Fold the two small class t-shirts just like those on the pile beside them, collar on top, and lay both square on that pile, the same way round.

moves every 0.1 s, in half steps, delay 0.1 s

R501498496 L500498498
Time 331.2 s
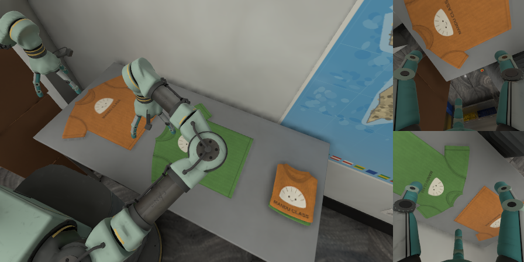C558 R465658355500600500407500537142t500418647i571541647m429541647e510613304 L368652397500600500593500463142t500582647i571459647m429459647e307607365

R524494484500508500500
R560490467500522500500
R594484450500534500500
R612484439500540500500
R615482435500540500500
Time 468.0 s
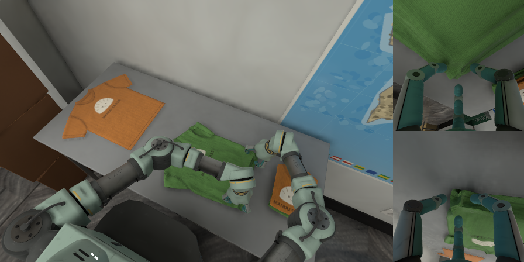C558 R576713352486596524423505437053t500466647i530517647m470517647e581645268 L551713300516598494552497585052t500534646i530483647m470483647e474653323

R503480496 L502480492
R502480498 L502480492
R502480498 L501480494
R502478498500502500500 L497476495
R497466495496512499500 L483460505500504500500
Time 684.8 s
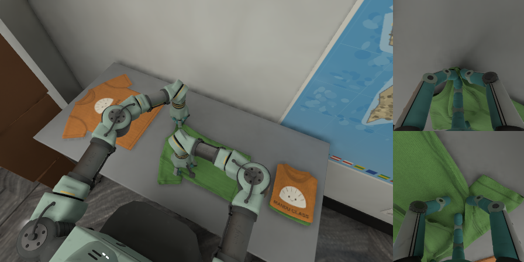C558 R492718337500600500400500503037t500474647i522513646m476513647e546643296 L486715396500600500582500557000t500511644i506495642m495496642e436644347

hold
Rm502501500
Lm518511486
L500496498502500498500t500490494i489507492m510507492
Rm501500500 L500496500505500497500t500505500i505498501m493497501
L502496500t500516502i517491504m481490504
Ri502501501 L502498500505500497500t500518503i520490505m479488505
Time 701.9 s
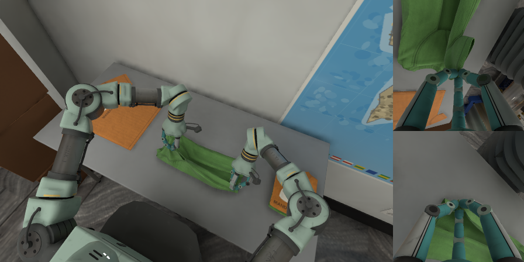C558 R547705313478585452405492531002t500492648i509505648m493506647e576636273 L481686348486595471542479412001t500508648i507495647m492495648e422616344

R508508520484500507500 L522522545491500504500
R509512518484500507500 L522524543491500504500
R507512516484500507500 L518526540491500504500
R504506511 L513518527
R499500504495500503500 L504510513
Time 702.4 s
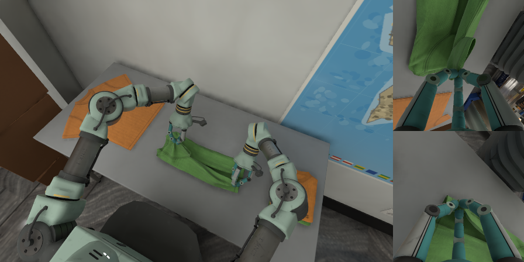C558 R549708317473577443406491532002t500492648i509505648m493506647e568640282 L486691358483592464543474413001t500508648i507495647m492495648e435623344

hold
R497498495
hold
hold
hold
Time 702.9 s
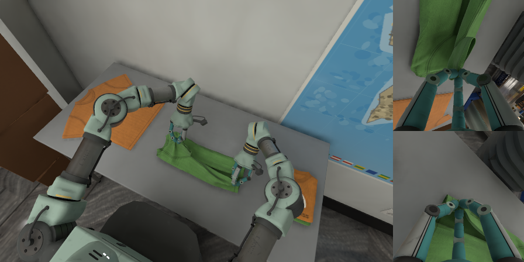C558 R549708318472576442406490532002t500492648i509505648m493506647e565641284 L486692359483591463543473413001t500508648i507495647m492495648e437625343

hold
R499498496
hold
L498496498
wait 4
R498500498496500501500 L501508504
R500502502493500503500 L506518511498500500500
R499506504491500504500 L509528518
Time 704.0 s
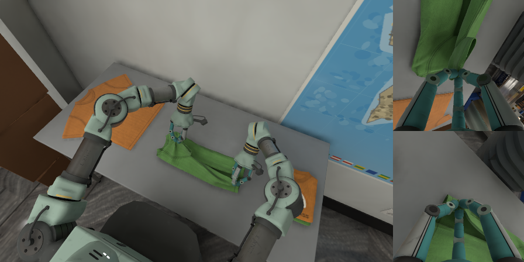C558 R549708318472576441406490532002t500492648i509505648m493506647e565641284 L487693360483591463543474413001t500508648i507495647m492495648e438625343

R501506506491500504500 L510530520
R501506504491500504500 L510528520
R499506504493498503500 L509528518
R500506502496498501500 L507530516502500498500
R500506502 L505534513
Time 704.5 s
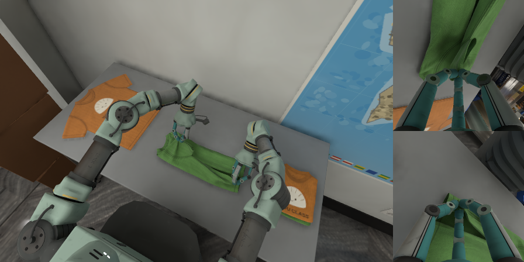C558 R550710320470571436406490533002t500492648i509505648m493506647e558645290 L489699365483591462543472414001t500508648i507495647m492495648e444632343

R500506500 L504536511504500499500
R500508500 L504536511504500499500
R498508500 L504536511504500499500
R498508500 L504534509505500497500
L501524506
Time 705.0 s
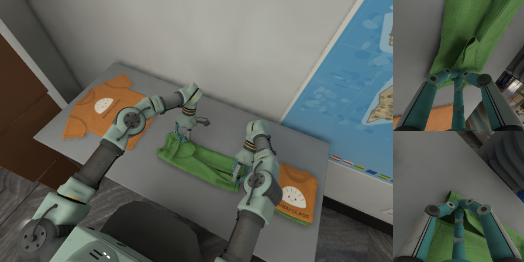C558 R550712321470571436406490532002t500492648i509505648m493506647e554649292 L491707368483592465542474413001t500508648i507495647m492495648e448638342

hold
hold
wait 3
R496498491 L497498493
R494496489 L495498493
hold
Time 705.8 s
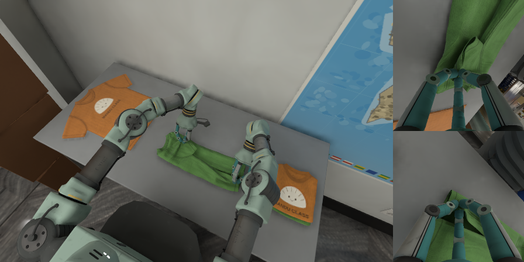C558 R550713322470571436406490532002t500492648i509505648m493506647e553650293 L491710369484593466542475413001t500508648i507495647m492495648e449641342

L495496493
hold
hold
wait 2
R499496494t500525484i471483476m527483478 L496498497t500475483i472517476m530517475
R501496496t500513491i482490486m515490488 L498496500502500500500t500487490i484510486m518510485
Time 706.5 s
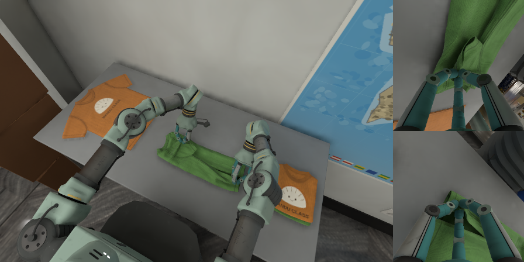C558 R550712321470571436406490532002t500492648i509505648m493506647e554649292 L491710369484593466542475413001t500508648i507495647m492495648e448640342

R500494500t500493497i502502496m496501497 L500496502504500499500t500507497i503499496m498499496
R500494500t500484499i513508499m485507500 L500496502t500516499i515492500m486492499
R498494500t500481500i515510500m483509501 L500496502t500520500i517491501m484490500
R500494498i514509502m485508502 L500496502502500498500t500515501
R500494498t500495501i506504501m494503501 L500496502504500499500t500505501i506497501m494496501
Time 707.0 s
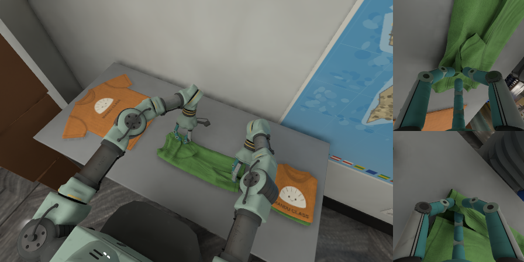C558 R551712322470571436406490532025t500478646i517510646m483510646e552650294 L492710370485593467542476412025t500522646i518490646m483490646e449640342

R498494498 L500496502m499499501
R498494498t500501500i500499500 L500496502504500499500i499500500
R498492498 L500496502505500497500
R500488498504500499500m501500500 L501492504507500495500
R502482502509502496500 L502484509511500494500
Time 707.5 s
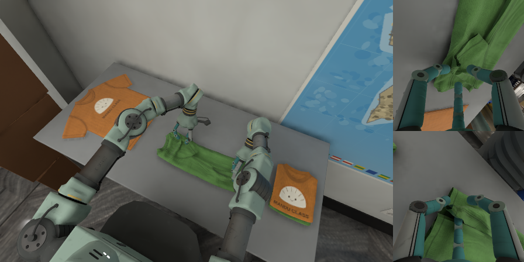C558 R552711324470571436406490532038t500474647i524513647m476513647e547653296 L492709371486594470542478412037t500527647i523486647m477486647e449640342

R503478505514502493500 L504478511513500495500
R503474507518500491500 L506476511516500493500
R503476507518500491500e541468480 L506476509514500493500
R503474507518500491500 L504476509516500493500
R500468500522500490500 L507470504516494493500
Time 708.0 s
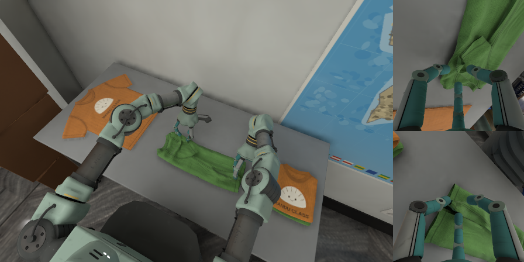C558 R553708326473577442406491532037t500474646i524513647m477514646e553645293 L494706374490597478541484410037t500527647i523486647m477486647e445635343

R496458491527500487500 L514464493518488493500
R491450484531500486500 L517458485518482491500
R487446483534502484500 L518454481520482492500
R487446483534502484500 L518454481520480492500
R487448485534500484500 L520456484520480494500
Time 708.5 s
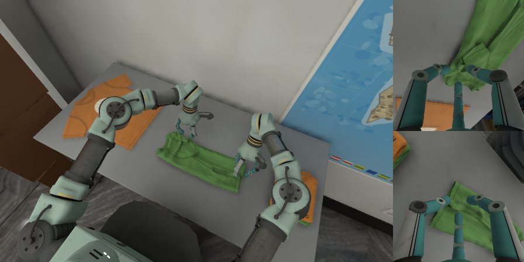C558 R553700326481589459405494530037t500474646i524513647m477514646e569636281 L497699374496599491548493412037t500527647i523486647m477486647e439628344

R482456480533496486500 L531462480515476495500
R473464474533492486500 L539468477509472498500
R466470467531490488500 L548472473502470498500
R464470466531488488500 L551474471500468500500
R464472466531488488500 L551472471500468500500
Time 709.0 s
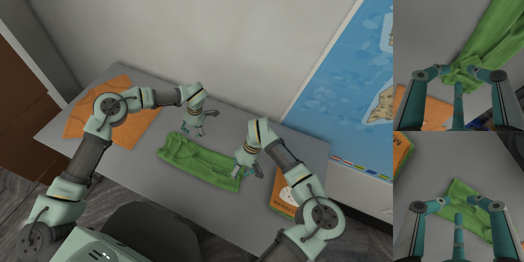C558 R549692323492598482403497526037t500474646i524513647m477514646e579630268 L504692371500600500563500422037t500527647i523486647m477486647e440622342

R466474467529488487500 L548474473500468500500
R473480474522490492500 L535480478500478500500
hold
hold
hold
